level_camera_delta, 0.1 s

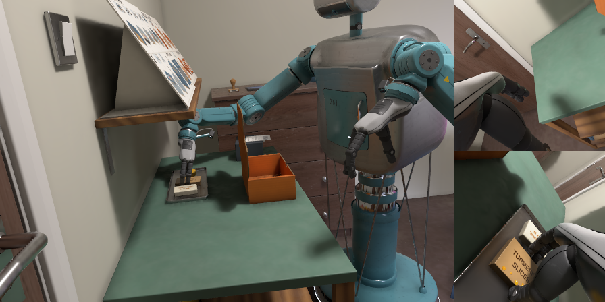R -179 425 1130, -21 98 -1, 2 -1 -100, 52, tips 15 12 125, 21 79 126, 4 79 126. L 279 264 700, 0 100 0, 91 0 41, 96, tips 15 12 123, 21 -106 124, 4 -106 125. Base. Camera 1205, -3 28 96, 100 9 0

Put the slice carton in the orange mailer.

R500500500500500500483t501519497i500488498m500494498 L500500500 B500500500
